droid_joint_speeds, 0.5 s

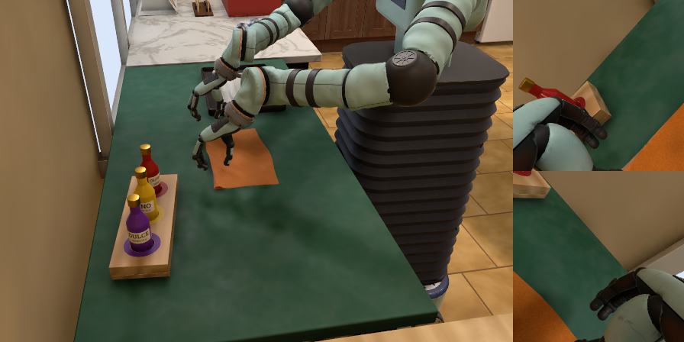R joints 59 0 -51 58 35 -81 82, 559 79 64, 1 0 -100, 100 7 1, 34, tips 13 16 105, 18 63 105, 3 62 105. L joints 42 58 -53 92 53 -63 73, 544 304 62, 0 0 -100, -100 -8 0, 35, tips 13 -16 104, 18 -63 105, 3 -63 105. Torso joints 307. Base. Camera 538 1165 604, -8 -83 -55, -100 10 0

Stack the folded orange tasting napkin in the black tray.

[0.00, -0.05, -0.06, -0.21, -0.06, 0.25, -0.10, 0.58, 0.000, 0.000, 0.000, 0.000, 0.000, 0.000, 0.000, 0.000, 0.000, -0.05, -0.10, -0.02, -0.10, -0.11, 0.05, 0.03, 0.57, 0.000, 0.000, 0.000, 0.000, 0.000, 0.000, 0.000, 0.000, 0.000, 0.000, 0.000, 0.000, 0.000]
